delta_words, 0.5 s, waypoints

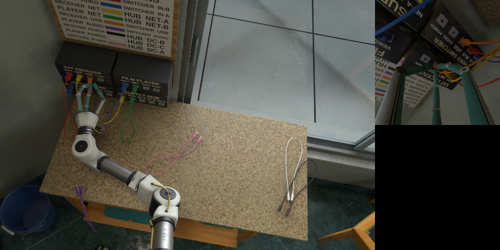R -312 1130 719, -9 4 99, -99 12 -10, 11, tips 0 -20 200, 10 -3 200, -4 -2 196. Base. Camera 1419, 8 89 44, 100 -8 0

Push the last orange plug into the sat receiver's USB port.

R right 1 down 2 away 2 tipaway 0 open 10t500500500i484516496m495519507 B500499500
